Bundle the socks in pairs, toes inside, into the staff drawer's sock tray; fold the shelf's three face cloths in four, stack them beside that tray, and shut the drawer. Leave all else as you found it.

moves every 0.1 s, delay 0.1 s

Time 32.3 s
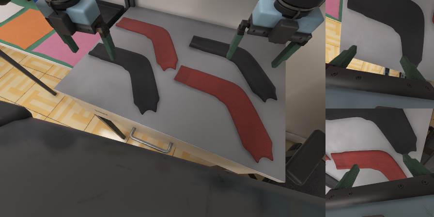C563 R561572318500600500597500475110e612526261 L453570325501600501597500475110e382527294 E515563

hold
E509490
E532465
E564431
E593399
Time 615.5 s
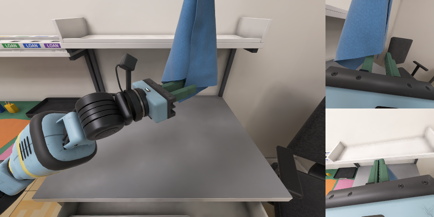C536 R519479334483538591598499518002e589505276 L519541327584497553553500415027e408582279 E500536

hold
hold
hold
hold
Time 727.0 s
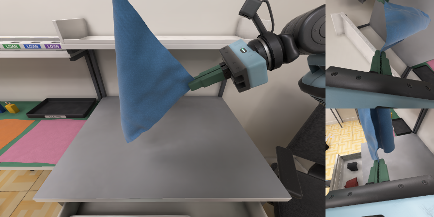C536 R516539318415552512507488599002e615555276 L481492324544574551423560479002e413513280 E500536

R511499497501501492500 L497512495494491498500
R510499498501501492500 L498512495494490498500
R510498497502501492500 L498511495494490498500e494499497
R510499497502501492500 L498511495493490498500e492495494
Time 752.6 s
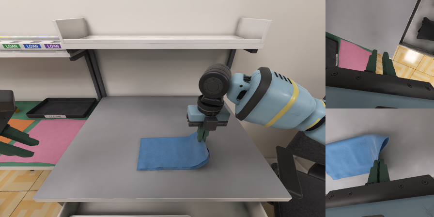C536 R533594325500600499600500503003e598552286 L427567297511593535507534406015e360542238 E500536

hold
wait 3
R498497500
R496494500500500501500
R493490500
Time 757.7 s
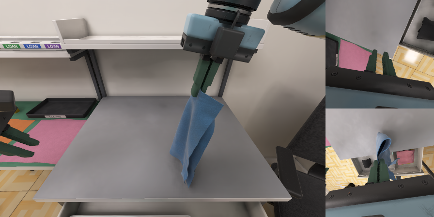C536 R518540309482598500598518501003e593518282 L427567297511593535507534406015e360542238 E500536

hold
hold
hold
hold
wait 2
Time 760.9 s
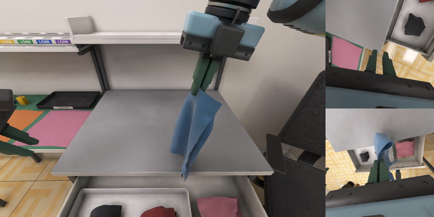C537 R517539309482598499598518502003e592518283 L426566296510593535508534406015e360541237 E499537

E462571
E472552
hold
hold
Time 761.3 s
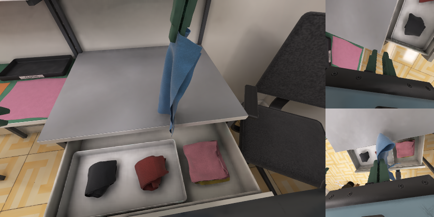C553 R505533313483598497597518516003e583512298 L417560287505593536522534408015e360535218 E491553

hold
hold
hold
hold
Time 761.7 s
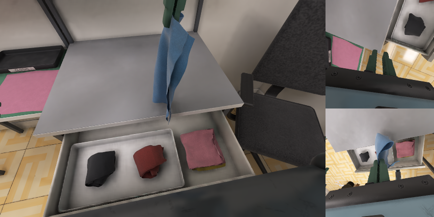C555 R504532313483598497597518518003e582511300 L416559286504593536523534409015e361534216 E490555

hold
hold
hold
hold
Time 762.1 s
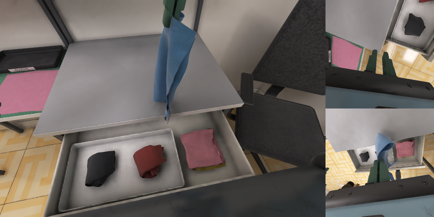C555 R504532313483598497597518518003e582511300 L416559286504593536524534409015e361534216 E490555

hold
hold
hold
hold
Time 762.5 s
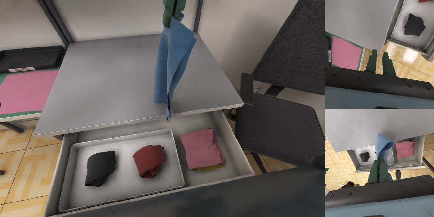C555 R504532313483598497597518518003e582511300 L416559286504593536524534409015e361534216 E490555

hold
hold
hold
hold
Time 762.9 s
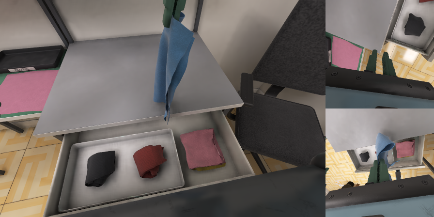C555 R504532313483598497597518518003e582511300 L416559286504593536524534409015e361534216 E490555

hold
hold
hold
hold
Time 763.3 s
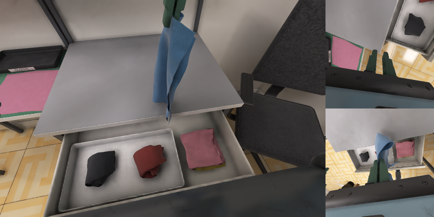C555 R504532313483598497597518518003e582511300 L416559286504593536524534409015e361534216 E490555

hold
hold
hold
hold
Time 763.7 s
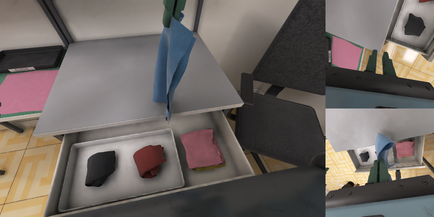C555 R504532313483598497597518518003e582511300 L416559286504593536524534409015e361534216 E490555

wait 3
R502500498
R504500495
R506500492
R508500490
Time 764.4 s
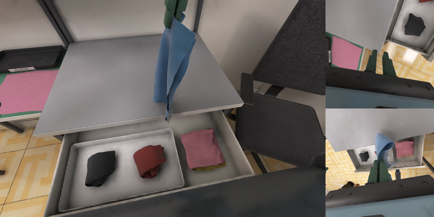C555 R504532312483598497597518518003e583511300 L416559286504593536524534409015e361534216 E490555

R509500489500500499500
R510500488
R510500488
R510500488
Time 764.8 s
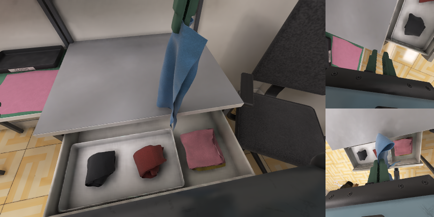C555 R508532308484599497597517518003e586511299 L416559286504593536524534409015e361534216 E490555

R509500488
R509500489
R510500489500500499500
R510500489
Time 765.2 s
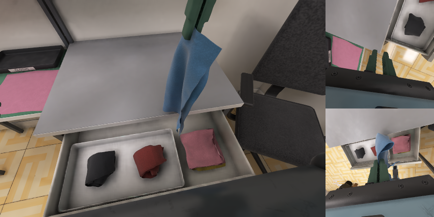C555 R512532303484599497597517518003e591512298 L416559286504593536524534409015e361534216 E490555

R510501489500501499500
R510503489500502498500
R510505490500502498500
R511507490500502498500
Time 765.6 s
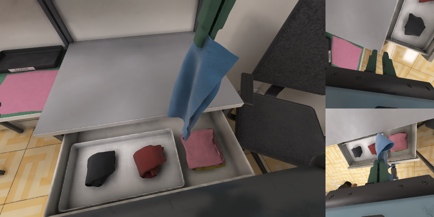C555 R517533298486599498598515517003e595512297 L416559286504593536524534409015e361534216 E490555

R511509490500502497500
R510510491500503497500e508499496
R508510491500503497500
R506510492500502498500
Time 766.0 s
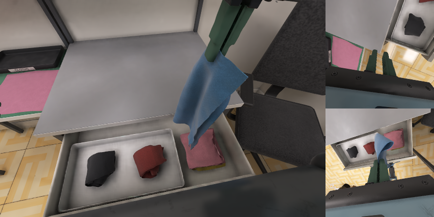C555 R521536294489599498599511513003e599512295 L416559286504593536524534409015e361534216 E490555

R504511493500502497500
R503512494500502495500
R502512495501502494500
R500513494501502494500
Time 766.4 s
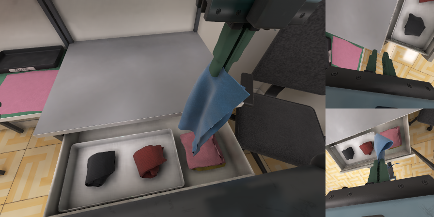C555 R523541291494600499599506510003e599513295 L416559286504593536524534409015e360534216 E490555

R498513494501503494500
R498514495501503494500
R497513495501502494500
R496512496501502495500
